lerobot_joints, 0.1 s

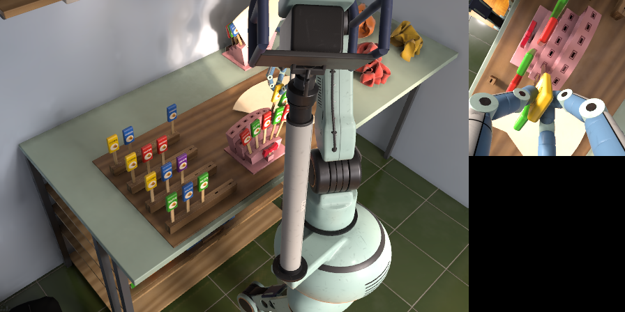R joints 36 14 104 17 67 -45, 359 -200 243, -3 26 -97, 100 2 -3, 6, tips 0 -19 146, 5 4 146, -6 4 145. Torso joints 271. Base. Camera -436 800 1242, 48 -50 -73, -67 -74 6
{"j1.pos": 35.8, "j2.pos": 14.2, "j3.pos": 104.0, "j4.pos": 17.0, "j5.pos": 66.7, "j6.pos": -45.5, "grip.pos": 4, "thumb_x.pos": 0.0, "thumb_y.pos": -19.1, "thumb_z.pos": 146.1, "index_x.pos": 5.3, "index_y.pos": 3.6, "index_z.pos": 145.6, "middle_x.pos": -5.8, "middle_y.pos": 3.6, "middle_z.pos": 145.2, "t1.pos": 271.2, "forward.pos": 0.0, "left.pos": 0.0, "turn_left.pos": 0.0}

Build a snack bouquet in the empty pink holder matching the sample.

{"j1.pos": 35.6, "j2.pos": 14.7, "j3.pos": 104.6, "j4.pos": 17.2, "j5.pos": 65.5, "j6.pos": -45.6, "grip.pos": 4, "thumb_x.pos": 0.0, "thumb_y.pos": -4.5, "thumb_z.pos": 139.8, "index_x.pos": -11.8, "index_y.pos": -7.2, "index_z.pos": 133.5, "middle_x.pos": 11.1, "middle_y.pos": -6.4, "middle_z.pos": 133.3, "t1.pos": 271.2, "forward.pos": 0.0, "left.pos": 0.0, "turn_left.pos": 0.0}
